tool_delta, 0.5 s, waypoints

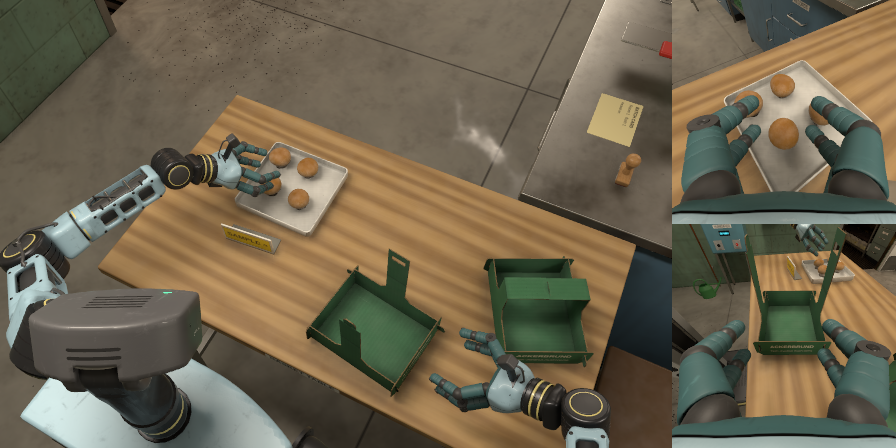R 169 988 342, -74 40 54, 59 0 81, 79, tips 18 -48 131, 19 48 131, -19 48 131, -19 -48 132. L -193 1065 817, 74 54 39, 47 0 -88, 53, tips 19 36 131, 19 -33 131, -19 -35 131, -19 33 131. Base. Camera 1159, -3 85 53, 100 3 0

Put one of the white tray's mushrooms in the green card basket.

R500500500500500500501t500501500i500500499m500501499r500500500 L486501518500500500509t500503500i500495500m500497500r500505500 B500500500
